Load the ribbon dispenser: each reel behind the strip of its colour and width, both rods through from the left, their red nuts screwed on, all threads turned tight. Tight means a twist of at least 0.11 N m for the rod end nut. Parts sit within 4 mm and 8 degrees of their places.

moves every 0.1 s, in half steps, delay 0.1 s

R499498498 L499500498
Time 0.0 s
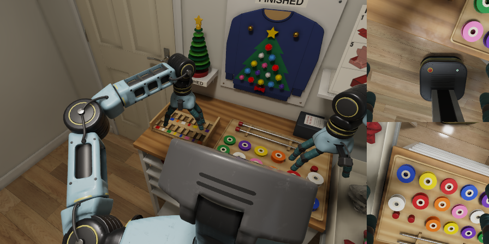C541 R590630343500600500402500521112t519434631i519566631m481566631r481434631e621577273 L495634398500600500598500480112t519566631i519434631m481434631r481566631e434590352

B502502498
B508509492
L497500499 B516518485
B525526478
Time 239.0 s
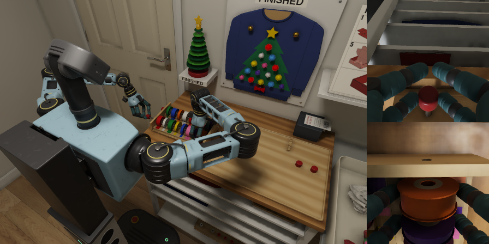C541 R512690438500600500451500413053t519466631i519535631m481535631r481465631e542628367 L439690478537591480549500587003t519512629i519493628m481483631r481518631e347624468

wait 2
L501498497
R499498498 L506498494
L509498492
R499496498 L511498491
L511498491
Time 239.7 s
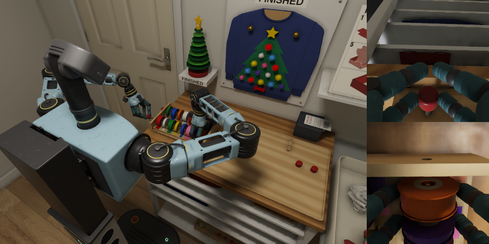C541 R512689438500600500451500413053t519466631i519535631m481535631r481465631e542628367 L440690478537591480549500587003t519512629i519493628m481483631r481518631e348624468

L513498490
L513498490
L513498490
L511498491
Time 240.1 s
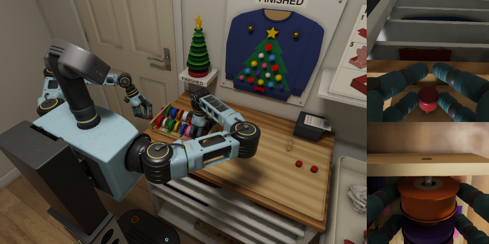C541 R512689438500600500451500413053t519466631i519535631m481535631r481465631e542628367 L442690477537591480549500587003t519512629i519493628m481483631r481518631e349623469

L511498491
R499500498 L511498491
R499502498 L511498491e515494505
L509498492
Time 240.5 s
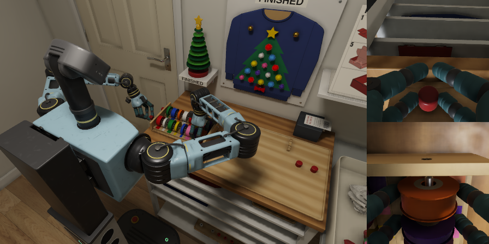C541 R512689438500600500451500413053t519466631i519535631m481535631r481465631e542628367 L444690475537591480549500587003t519512629i519493628m481483631r481518631e351623470

R499500498 L508498493
R499498498 L506498494
hold
R499496498
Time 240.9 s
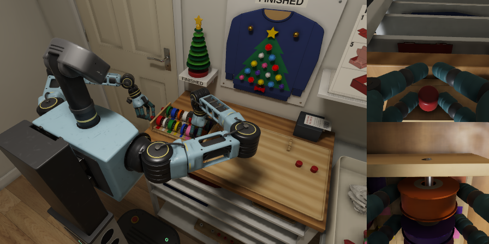C541 R512689438500600500451500413053t519466631i519535631m481535631r481465631e542627367 L446690475537591480549500587003t519512629i519493628m481483631r481518631e352623470

R499496498
R501500497 L501498497
hold
hold
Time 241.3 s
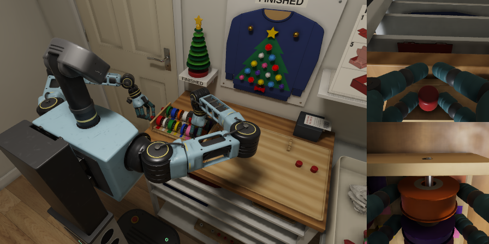C541 R512689438500600500451500413053t519466631i519535631m481535631r481465631e542627367 L446690475537591480549500587003t519512629i519493628m481483631r481518631e352623470

R499498498
hold
hold
hold
